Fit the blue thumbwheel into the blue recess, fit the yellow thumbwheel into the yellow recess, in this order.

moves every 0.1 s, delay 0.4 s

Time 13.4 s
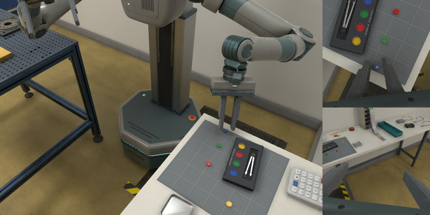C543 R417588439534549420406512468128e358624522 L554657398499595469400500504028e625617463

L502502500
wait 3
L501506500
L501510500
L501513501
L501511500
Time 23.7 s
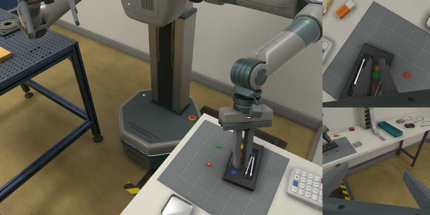C543 R417588439534549420406512468128e358624522 L556652358504593463401500489015e618577440

L510513518
L505510507
R501501500 L503507502
hold
hold
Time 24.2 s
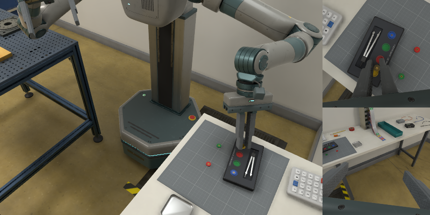C543 R417588439534549420406512468128e358624522 L563654376504593463401499486015e624610457

hold
R502500500
L502502500
L502503499
L503504499
hold
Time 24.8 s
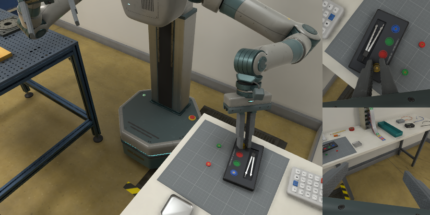C543 R417588439534549420406512468128e358624522 L565657379506593464401500485015e625611459

L502503500
L501503500
L501504500
hold
hold
L502502501
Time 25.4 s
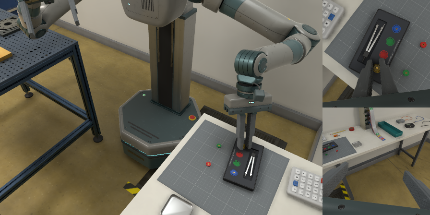C543 R417588439534549420406512468128e358624522 L565658379506593464401500485015e625611459

hold
hold
hold
hold
L501501500
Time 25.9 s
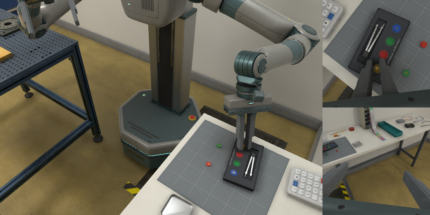C543 R417588439534549420406512468128e358624522 L565659379506593464401500485015e625612459

hold
hold
hold
L501502500
hold
hold
hold
hold
L501502500500500500513
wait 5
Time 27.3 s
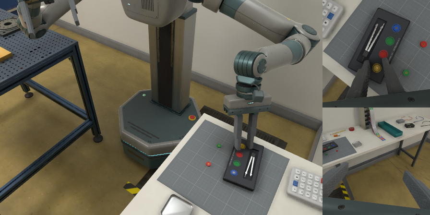C543 R417588439534549420406512468128e358624522 L565659379506593464401500485028e624612459

L501491501
L501479502500500500540
L500463507500500500540
L499455513500500500540
L498451521500500500519
L498454527e502484494
L498464527e504479495
L499475522e505478496
